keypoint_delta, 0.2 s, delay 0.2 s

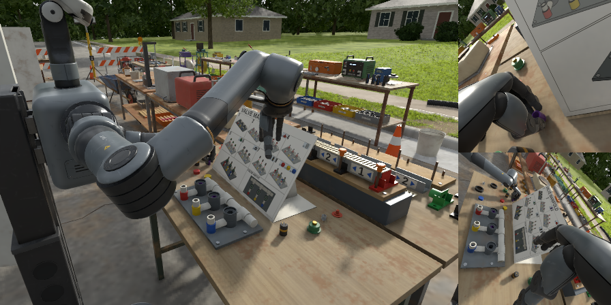R 100 275 700, 0 100 0, 6 0 100, 96, tips 17 -13 122, 29 106 123, 6 107 125, -18 107 121. L -112 638 1400, 0 100 -1, -63 0 -77, 13, tips 17 -31 124, 25 -60 125, 6 -60 125, -13 -41 67. Base. Camera 665, 0 39 92, 100 0 0

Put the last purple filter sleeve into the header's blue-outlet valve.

R500500500t500500500i500500500m500500500r500500500 L500488500508500509492500489t501493497i500502499m500501498r500500497 B500500500
